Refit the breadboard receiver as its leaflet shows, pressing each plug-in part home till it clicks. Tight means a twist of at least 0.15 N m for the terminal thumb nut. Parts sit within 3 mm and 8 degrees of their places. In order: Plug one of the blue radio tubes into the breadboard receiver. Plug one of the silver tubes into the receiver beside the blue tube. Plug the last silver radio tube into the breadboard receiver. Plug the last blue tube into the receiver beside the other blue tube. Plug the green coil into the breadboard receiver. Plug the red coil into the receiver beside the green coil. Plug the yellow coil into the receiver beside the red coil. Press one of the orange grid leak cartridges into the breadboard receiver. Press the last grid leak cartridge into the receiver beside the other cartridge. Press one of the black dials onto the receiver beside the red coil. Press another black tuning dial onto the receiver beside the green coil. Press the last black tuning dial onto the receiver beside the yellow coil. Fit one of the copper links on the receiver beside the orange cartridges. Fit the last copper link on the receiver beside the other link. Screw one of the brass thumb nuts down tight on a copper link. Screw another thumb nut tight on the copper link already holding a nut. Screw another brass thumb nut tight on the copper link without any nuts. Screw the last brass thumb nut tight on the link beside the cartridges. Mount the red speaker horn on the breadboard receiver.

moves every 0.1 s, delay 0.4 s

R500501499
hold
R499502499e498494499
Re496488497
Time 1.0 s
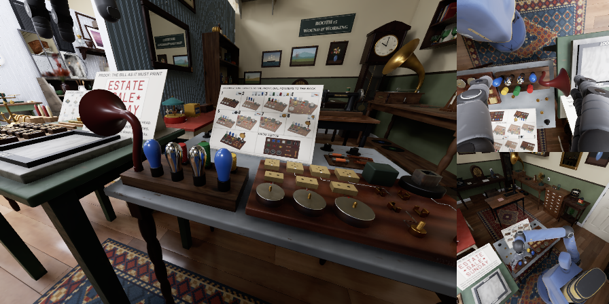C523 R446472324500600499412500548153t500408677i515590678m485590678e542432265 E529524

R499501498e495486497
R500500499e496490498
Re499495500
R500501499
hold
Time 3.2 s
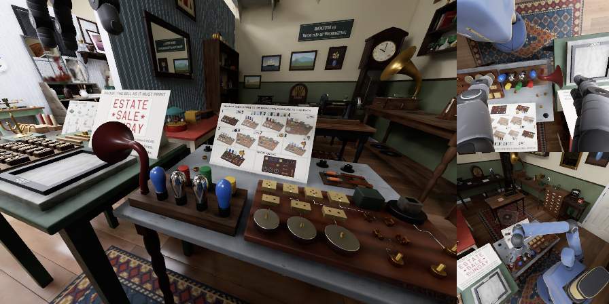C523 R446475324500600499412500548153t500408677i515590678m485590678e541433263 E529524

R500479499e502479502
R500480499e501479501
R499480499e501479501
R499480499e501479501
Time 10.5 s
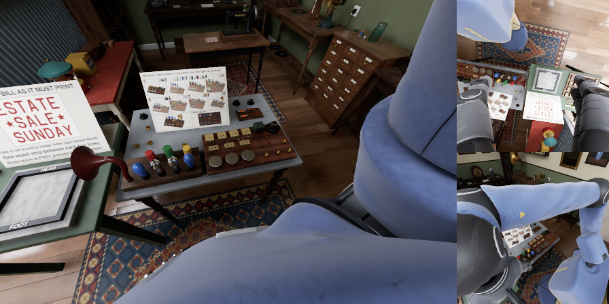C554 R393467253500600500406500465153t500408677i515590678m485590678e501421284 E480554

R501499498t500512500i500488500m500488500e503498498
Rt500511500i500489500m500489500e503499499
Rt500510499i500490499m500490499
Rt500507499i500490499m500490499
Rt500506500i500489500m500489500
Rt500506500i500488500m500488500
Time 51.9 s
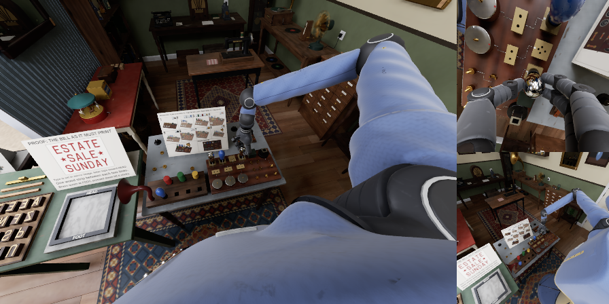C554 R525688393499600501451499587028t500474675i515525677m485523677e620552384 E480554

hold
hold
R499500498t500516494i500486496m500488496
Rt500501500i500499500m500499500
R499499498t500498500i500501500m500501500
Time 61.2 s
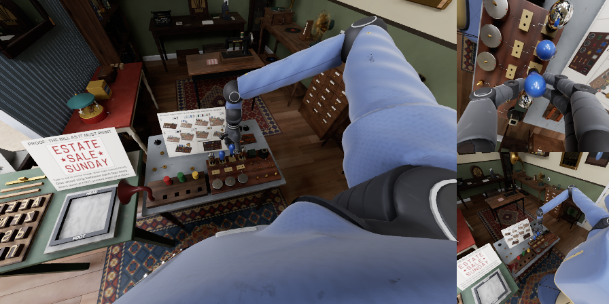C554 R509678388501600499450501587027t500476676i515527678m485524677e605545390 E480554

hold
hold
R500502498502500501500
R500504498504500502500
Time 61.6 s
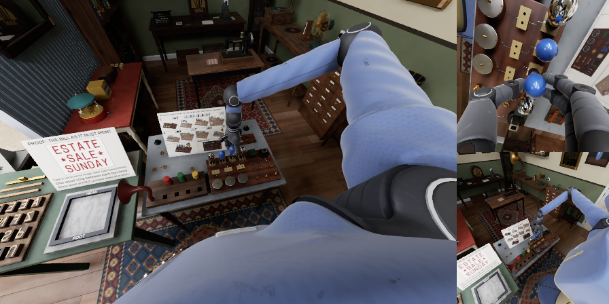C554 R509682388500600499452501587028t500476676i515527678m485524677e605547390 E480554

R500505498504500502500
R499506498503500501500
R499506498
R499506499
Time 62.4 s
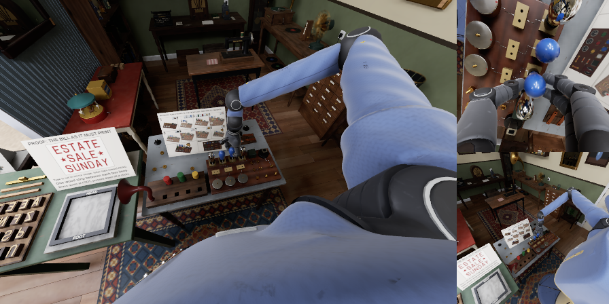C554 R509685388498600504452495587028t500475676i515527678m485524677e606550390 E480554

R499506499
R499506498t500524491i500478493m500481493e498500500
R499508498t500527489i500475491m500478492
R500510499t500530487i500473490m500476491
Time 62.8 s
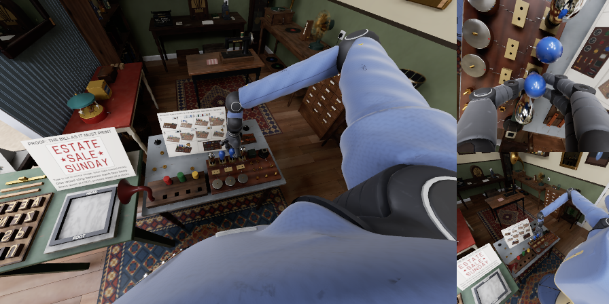C554 R509688388498600504452495587028t500475676i515527678m485524677e606551390 E480554

R500511499t500533485i500472490
R499500499
Rt500532485
hold
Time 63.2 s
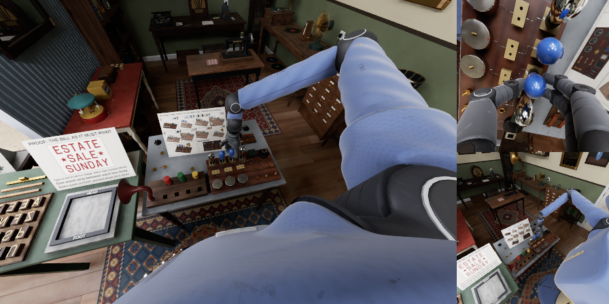C554 R509689389498600504451495587027t500476676i515526678m485524677e605552391 E480554

hold
hold
hold
Rt500523490i500480493m500482494
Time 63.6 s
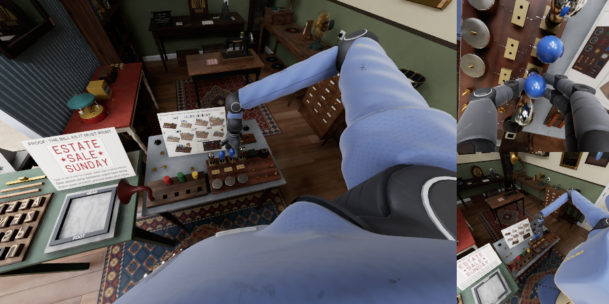C554 R509688388498600504452496587027t500476676i515526678m485524677e605552390 E480554

R498500498t500507498i500494499m500495499
R498499498t500499500i500501500m500501500
R498497498t500498500i500502500m500502500
R498488498t500497500i500503500m500503500
R498479498t500496500i500504500m500504500
R498477498t500491500i500508500m500508500
R496480498500498499500t500491500i500506500
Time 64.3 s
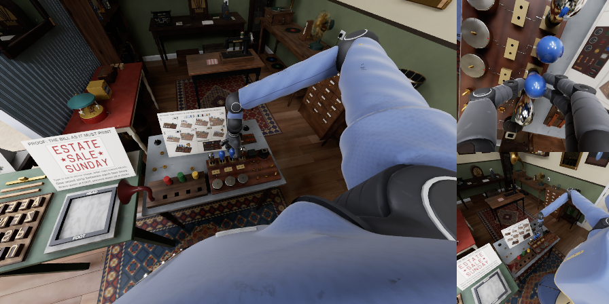C554 R509688388498600504452495587031t500474676i515528678m485526678e605551390 E480554

R485480494499494499500t500494501i500503500m500505500
R472478489499488499500e473482509
R457477483500481499500e458480513
R447478478500476498500e447482515
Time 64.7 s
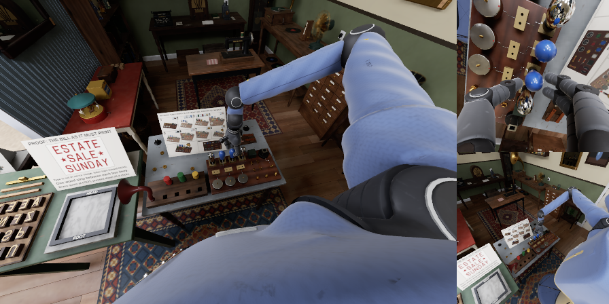C554 R509680388498600505451495587044t500467676i515534678m485532678e607548390 E480554

R442485474499472498500e441488514
R440494471499470498500e435493512
R442503469499468499500e434500508
R442504468499468499500e437501506
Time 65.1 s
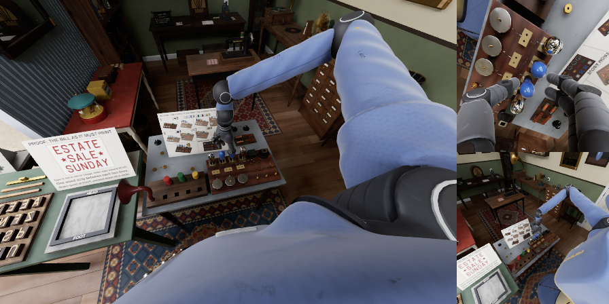C554 R495672383498600504434496575050t500463677i515536678m485536678e596542393 E480554

R442506467499468499500e436503503
R442505468499469500500e434502498
R445507469499472500500e439504495
R450508471499476500500e445505493
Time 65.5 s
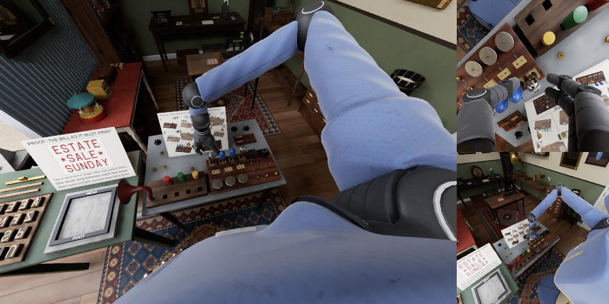C554 R471669371500600502408499538050t500463677i515536678m485536678e568537398 E480554

R458511476500481500500e454507493
R467516481500485501500e464511493
R480520489500491501500e478513497
R492523495500495501500
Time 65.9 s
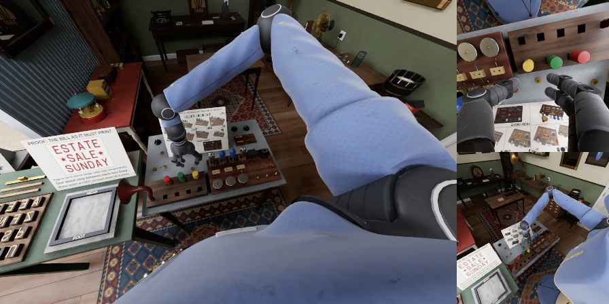C554 R448671357500600500400500496050t500463677i515536678m485536678e539539397 E480554

R498519498
R500513499
R499507499
R499504498500500500500
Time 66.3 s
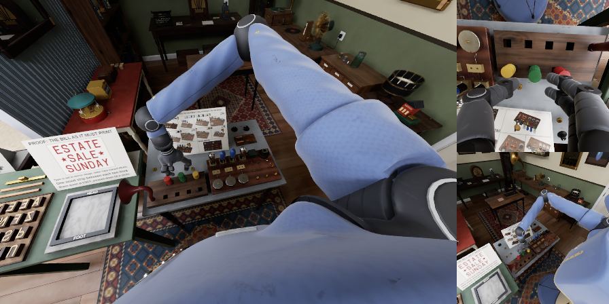C554 R437679351501600500403501477050t500463677i515535678m485536678e522544394 E480554

hold
hold
hold
hold
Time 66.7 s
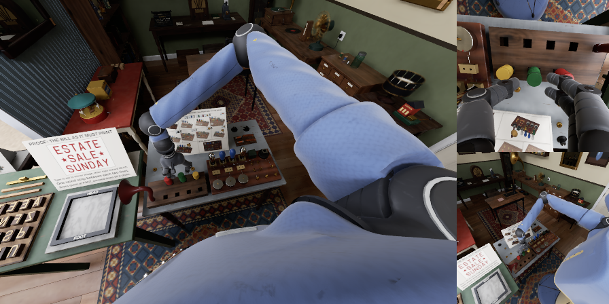C554 R436684351500600500403500476050t500463677i515535678m485536678e521549394 E480554

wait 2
R500510499t500506500i500494500m500495500
R501520499
R501524499t500506500i500494500m500495500
R500522499t500506500i500494500m500495500
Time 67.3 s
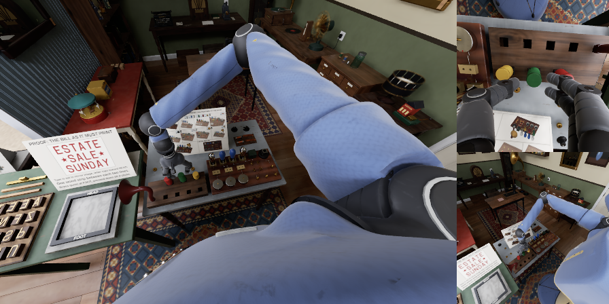C554 R436685351500600500403500476050t500463677i515535678m485536678e521549394 E480554

R500516499t500506500i500494500m500495500
R500510499t500506500i500494500m500495500
R500505499t500506500i500494500m500495500
Rt500506500i500494500m500495500
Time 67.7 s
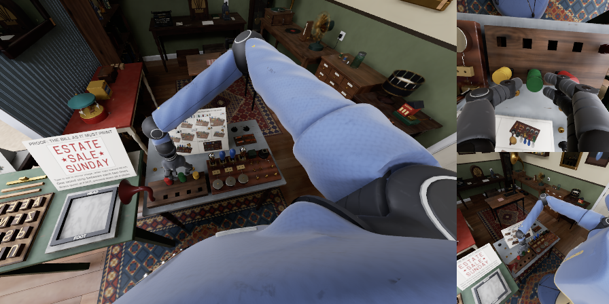C554 R436691351500600500403500476040t500469677i515530678m485531678e521554394 E480554

Rt500502500i500499500m500499500
Rt500513495i500490496m500490497
Rt500525488i500480492m500480493
Rt500534482i500473488m500473489
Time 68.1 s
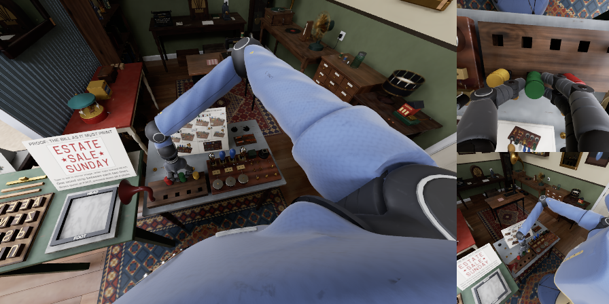C554 R437696351500600500403500476027t500475677i515524679m485526678e521558393 E480554

R499500499t500532483
Rt500532484i500473489m500472489
R500498499
R500488499
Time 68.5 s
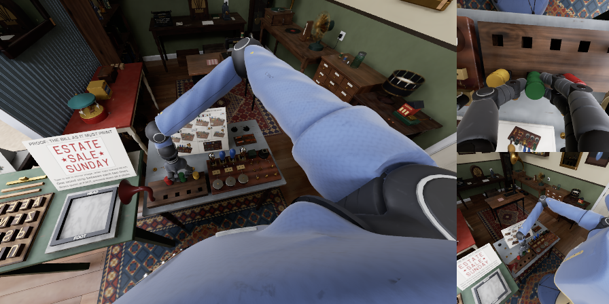C554 R437696351500600500403500476023t500479676i515522678m485525678e521558393 E480554

R501476500
R509462503
R520455508
R534457514e541462508
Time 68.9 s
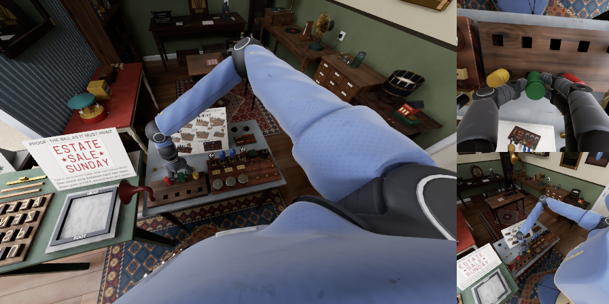C554 R437695351500600500403500476022t500479676i515521678m485525678e521558393 E480554

R546468517e553468508
R555482516e559481506
R561496514e563492504
R561504512e564495502
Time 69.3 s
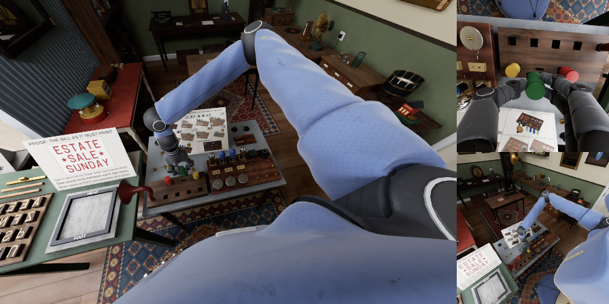C554 R442679354499600500403499475022t500479676i515521678m485525678e528548396 E480554

R556511509e557504499
R547519506e547510498
R534525503e535514498
R519527501e517515499
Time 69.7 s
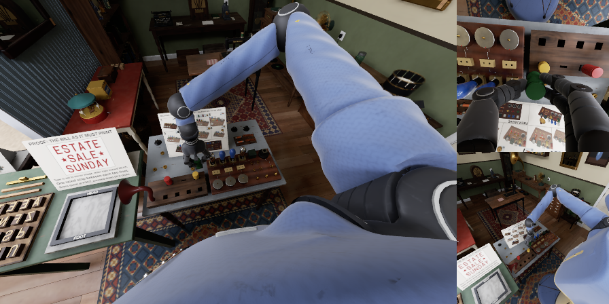C554 R466672361499600500403499475022t500479676i515521678m485525678e551538398 E480554

R507526500
R501519499
R500512499
R500506499
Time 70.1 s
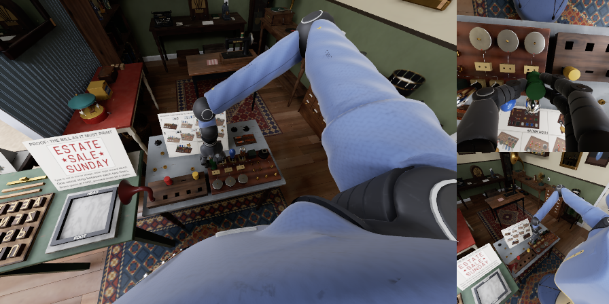C554 R483681364500600500403500475022t500479676i515521678m485525678e570542398 E480554

R500503499
R499501499
R499501499
hold
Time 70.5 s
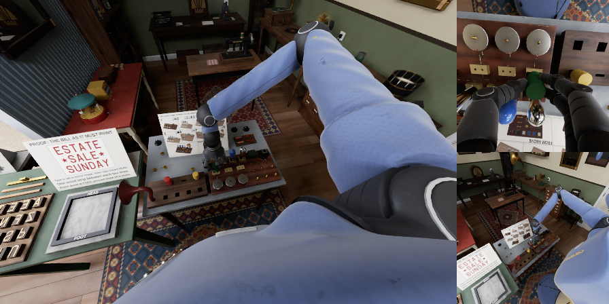C554 R485688364500600500403500475022t500479676i515521678m485525678e571549398 E480554

hold
hold
R500502499501500502500
R500504498502500503500
R500506498
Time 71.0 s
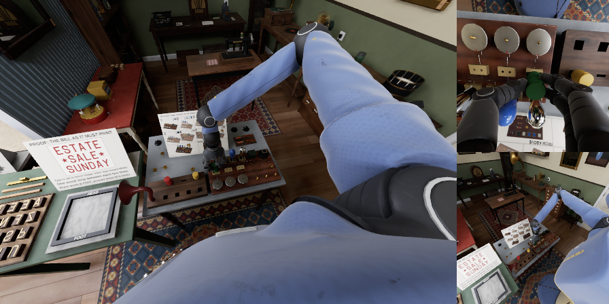C554 R485689364500600500403500476022t500479676i515521678m485525678e571549398 E480554

R499506499500500501500
R499507499
R500506498
R500506498
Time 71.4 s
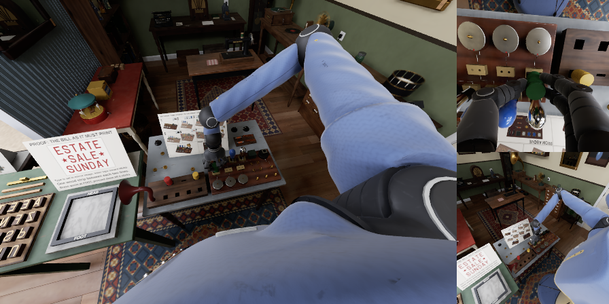C554 R485690364498600501403498476022t500479676i515521678m485525678e573550398 E480554

R499506499t500531485m500471488
R499506499
R499506499
R499507499
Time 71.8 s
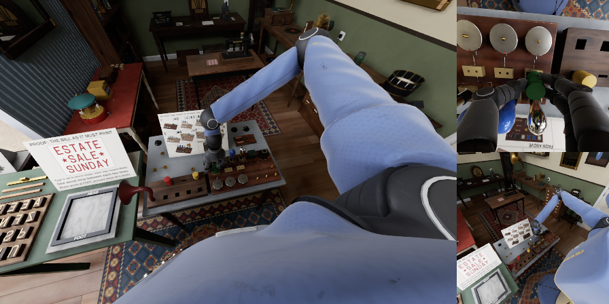C554 R485693364497600501403497476022t500479676i515521678m485525678e574553398 E480554

R499509499
R499512499t500532484i500474489m500473490
R499500499
R499499500
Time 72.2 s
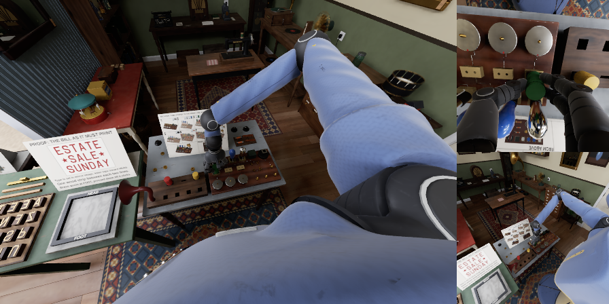C554 R484694364497600501403497476021t500479676i515521678m485524678e573554398 E480554

hold
hold
hold
hold
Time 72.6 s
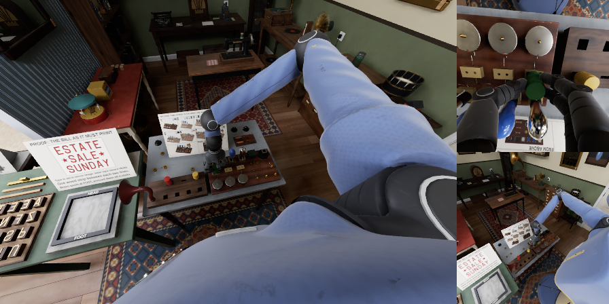C554 R485694364497600501403497476021t500479676i515521678m485524678e574554398 E480554

Rt500525489i500480493m500480493
R499499500t500509497i500493498m500493498
Rt500499500i500501500m500501500
R499496499t500498500i500502500m500502500
R499487499t500497500i500503500m500503500
R499477500t500497500i500503500m500504500
R498473499t500487500i500512500m500511500e505479500
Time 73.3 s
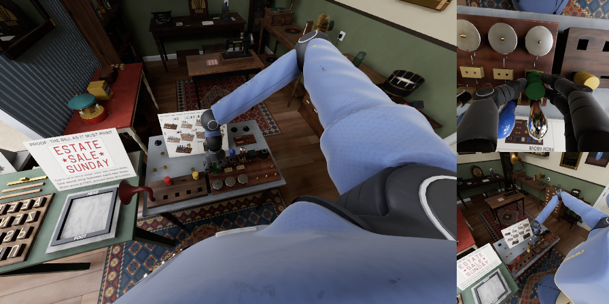C554 R485694364497600501403497476023t500478676i515522678m485525678e574554398 E480554

R496475498i500513499m500507500e501480500
R483475497t500491500i500509500e487482503
R467476494i500503500e471482503
R449480492500500499500
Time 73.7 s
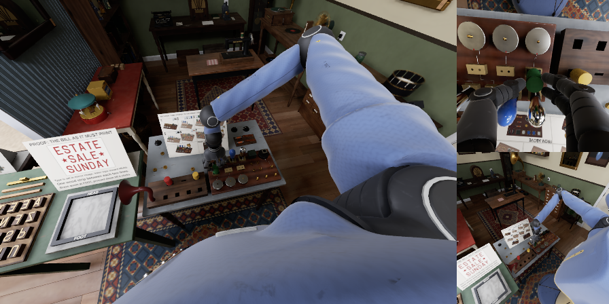C554 R485688364497600501403497476031t500474676i515526678m485529678e575551397 E480554

R439490489500500498500
R435499485499500498500e433504499
R435501482e432503495
R437502480500500499500e434505492
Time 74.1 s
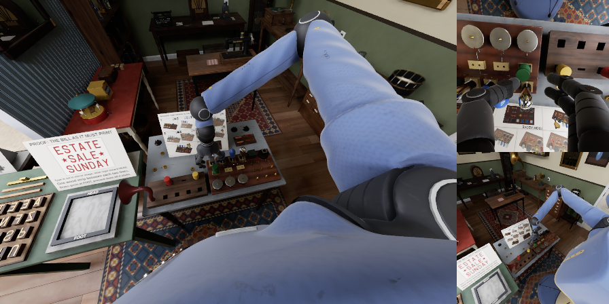C554 R475677363497600501403497476050t500463676i515536678m485535678e568544398 E480554

R438501479e437507489
R440503480e442507487
R445504482
R454509485
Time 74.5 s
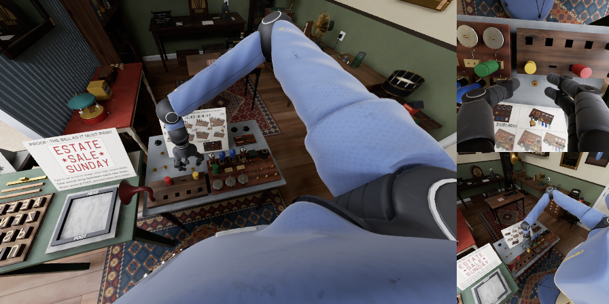C554 R449676356500600500403500476050t500463676i515536678m485535678e541543397 E480554

R465515487
R479520492
R491522496e491514496
R498519499e496510498
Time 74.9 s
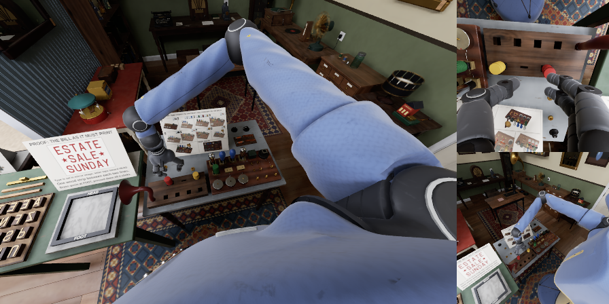C554 R425677349500600500403500476050t500463676i515536678m485535678e515546392 E480554

R500512499
R500507498
R499503499
hold
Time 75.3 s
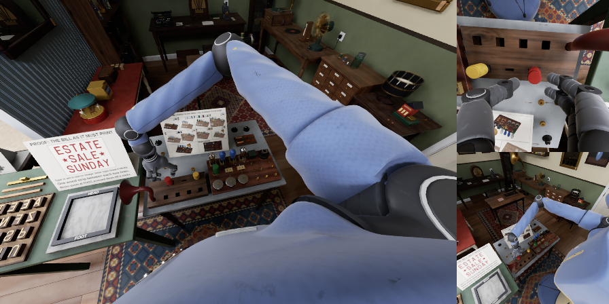C554 R417686346500600500403500476050t500463676i515536678m485535678e505553388 E480554

R500502499
R500501498
hold
hold
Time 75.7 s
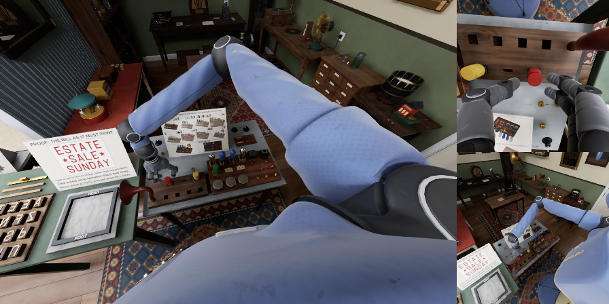C554 R417688346500600500403500476050t500463676i515536678m485535678e504555388 E480554

hold
R499511499t500505500i500495500m500495500
R499520498
R500524498i500495500m500495500
R500522499t500505500i500495500m500495500
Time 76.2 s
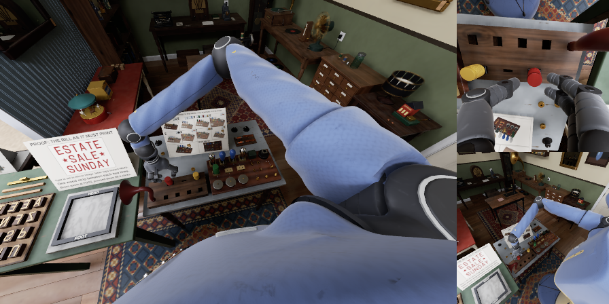C554 R417688346500600500403500476050t500463676i515536678m485535678e505555388 E480554

R500518499t500505500i500495500m500495500
R500511498i500495500m500495500
R499505499t500505500i500495500m500495500
Rt500504500i500495500m500495500
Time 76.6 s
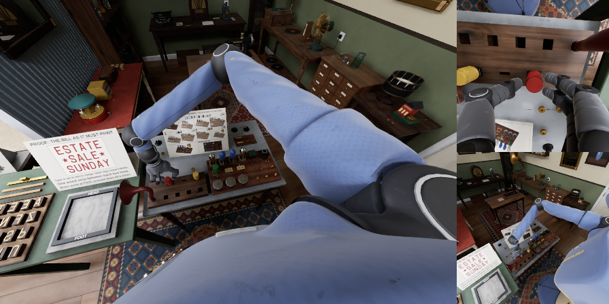C554 R417696346500600500403500476040t500468676i515531678m485530678e504560387 E480554

Rt500504500i500495500m500495500
Rt500499500i500495500m500499500
Rt500501500i500499500m500498500
Rt500513496i500491497m500489497
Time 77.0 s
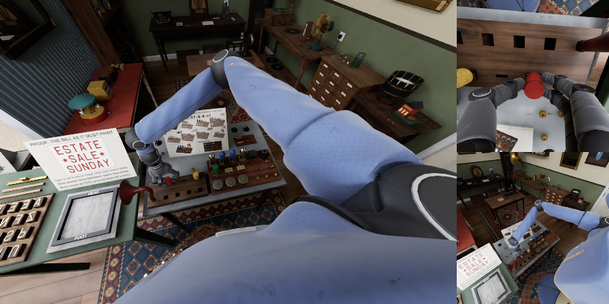C554 R417700346500600500403500476029t500474676i515525678m485525678e504564387 E480554

Rt500526489i500482493m500480492
Rt500530486i500478491m500476490
R500499499t500530486i500477491m500475490
R500492499m500474489
R502485499t500530486i500476490
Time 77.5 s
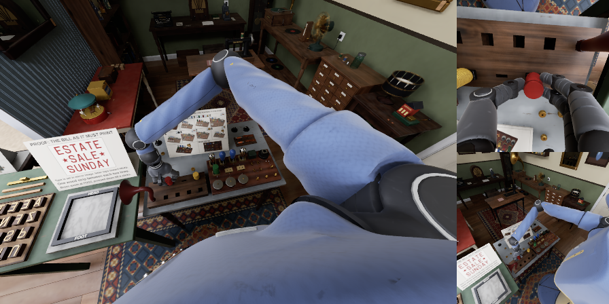C554 R417700346500600500403500476026t500475677i515522678m485523679e504564387 E480554

R512483500m500473489
R524483502t500531485
R539478507t500532485i500475490e536480514
R550470511t500532484i500475489m500472488e549471517
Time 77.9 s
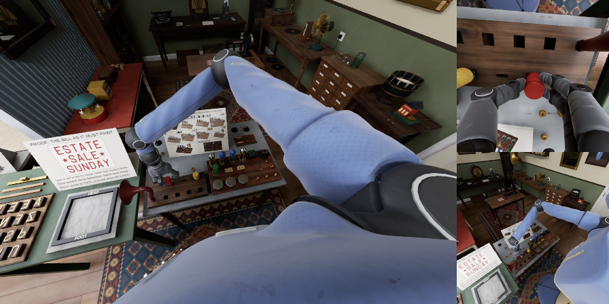C554 R417699346499600500403500476022t500477676i515521678m485523678e504563387 E480554

R556464516e556466517
R557464518
R556465519
R557467519e566469507
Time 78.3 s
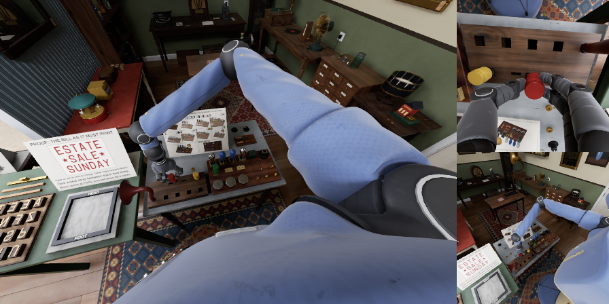C554 R427691347499600500403499476022t500477676i515521678m485523678e514557391 E480554

R559473520
R561480519
R565490517e573487496
R566500515e571493492
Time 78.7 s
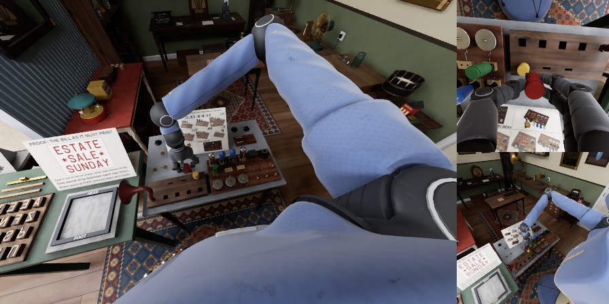C554 R450674355499600501403499476022t500477676i515521678m485523678e539543397 E480554

R562515511e564506490
R557528508e558518489
R542536505e540522492
R528541502500500499500
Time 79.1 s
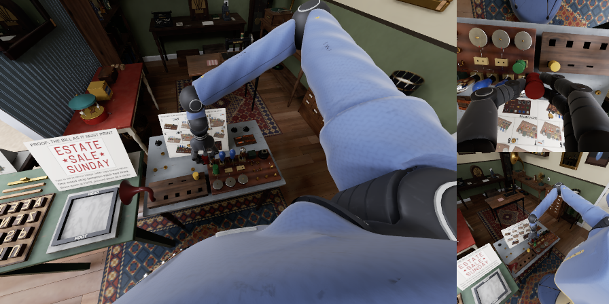C554 R477667364499600500403499476022t500478676i515521678m485523678e569536398 E480554

R514540500
R505534499
R500522499
R500513498
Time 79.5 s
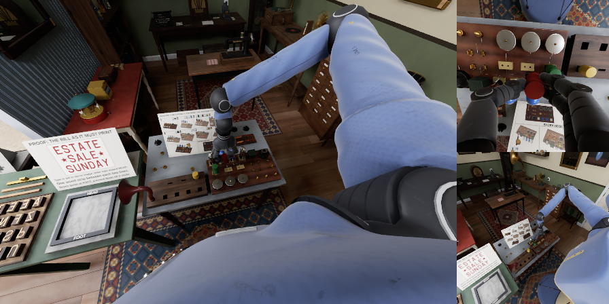C554 R499675369499600500403499476022t500478676i515521678m485523678e591540394 E480554

R500506499
R500503498
hold
R499501499
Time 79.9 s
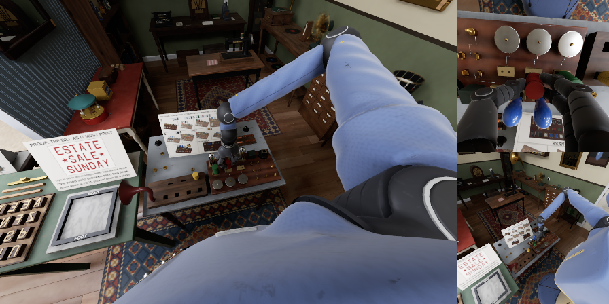C554 R503690369500600500403500476022t500478676i515521678m485523678e593551394 E480554

hold
hold
R500500498
hold
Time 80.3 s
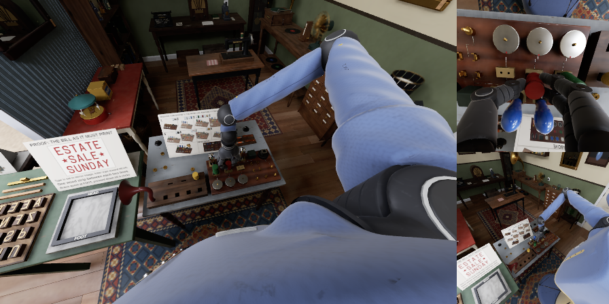C554 R504692369500600500403500476022t500478676i515521678m485523678e593552394 E480554

hold
hold
R499502499
R500504499501500502500e507498498
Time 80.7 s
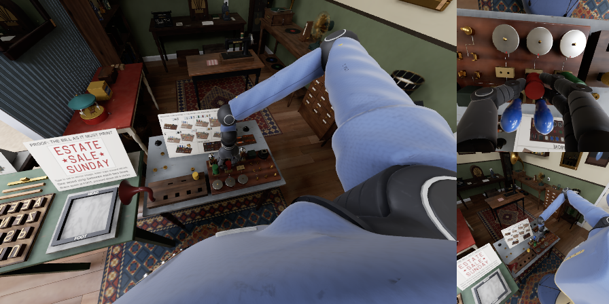C554 R504692369500600500403500476022t500478676i515521678m485523678e593553394 E480554

R500505499e509500498
R500505499
R499505499
R499505499
R499505499
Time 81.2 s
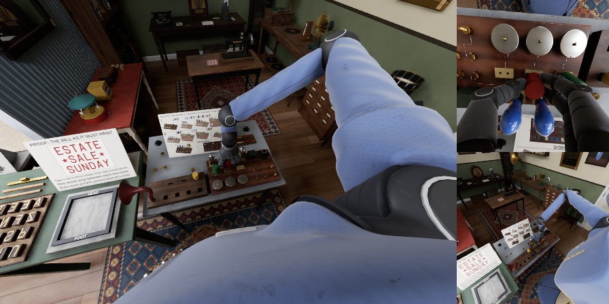C554 R504693369498600501403499476022t500478676i515521678m485523678e594553394 E480554

R499505499
R499505499
R500505499
R500505499
